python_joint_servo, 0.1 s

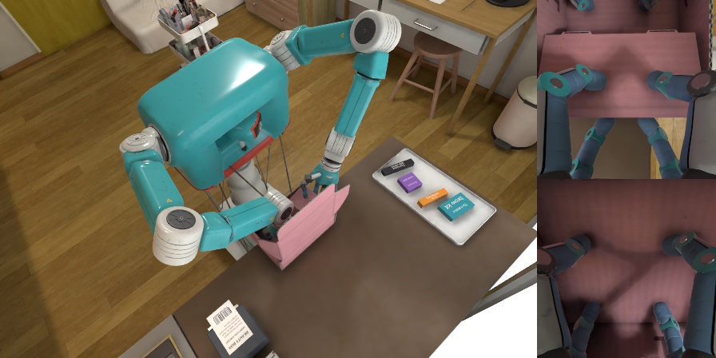R joints 100 36 -109 111 90 -55 50, 376 -94 775, 0 0 -100, 74 68 0, 83, tips 0 -48 123, 48 0 123, 0 48 123, -48 0 123. L joints 120 38 -134 121 124 -3 105, 367 59 825, 1 -50 -87, -74 -59 33, 44, tips 0 32 121, 32 0 121, 0 -25 120, -25 0 120. Torso joints 367. Base. Camera 741 -309 1739, -49 28 -82, 66 74 -14
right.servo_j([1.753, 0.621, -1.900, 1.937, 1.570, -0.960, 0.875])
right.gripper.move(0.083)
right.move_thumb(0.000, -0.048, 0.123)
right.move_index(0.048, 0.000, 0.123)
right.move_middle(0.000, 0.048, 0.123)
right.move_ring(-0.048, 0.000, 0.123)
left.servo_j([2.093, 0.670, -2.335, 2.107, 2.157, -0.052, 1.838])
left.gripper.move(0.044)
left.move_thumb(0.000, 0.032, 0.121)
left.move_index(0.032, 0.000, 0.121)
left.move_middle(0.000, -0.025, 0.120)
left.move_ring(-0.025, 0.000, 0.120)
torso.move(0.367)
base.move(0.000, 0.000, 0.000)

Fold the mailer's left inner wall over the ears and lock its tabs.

right.servo_j([1.738, 0.606, -1.910, 1.924, 1.563, -0.956, 0.878])
right.gripper.move(0.084)
right.move_index(0.055, 0.000, 0.124)
right.move_middle(0.000, 0.050, 0.123)
right.move_ring(-0.044, 0.000, 0.124)
left.servo_j([2.085, 0.669, -2.329, 2.101, 2.158, -0.066, 1.837])
left.gripper.move(0.042)
left.move_thumb(0.000, 0.031, 0.121)
left.move_index(0.026, 0.000, 0.120)
left.move_middle(0.000, -0.027, 0.120)
left.move_ring(-0.026, 0.000, 0.120)
